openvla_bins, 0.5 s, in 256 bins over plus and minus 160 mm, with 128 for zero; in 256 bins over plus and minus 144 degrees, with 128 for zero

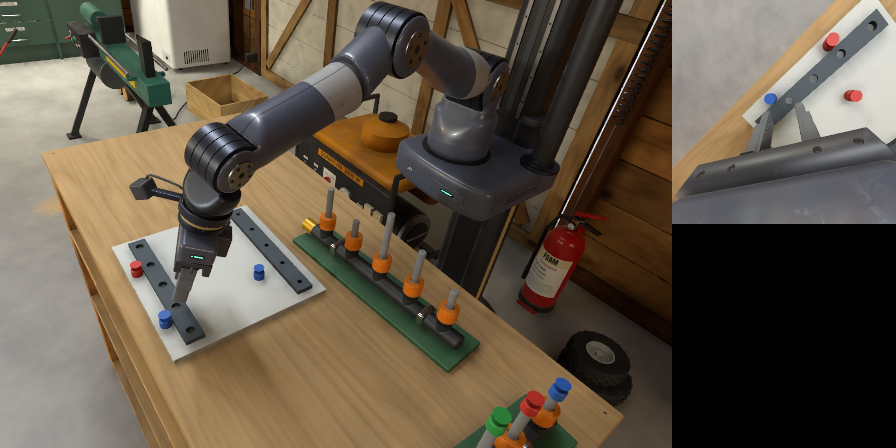R -229 88 684, -39 76 52, -18 -62 77, 34. Base. Camera 577, 10 -79 -60

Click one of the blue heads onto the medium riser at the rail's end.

109 146 119 129 113 118 78 128 128 128
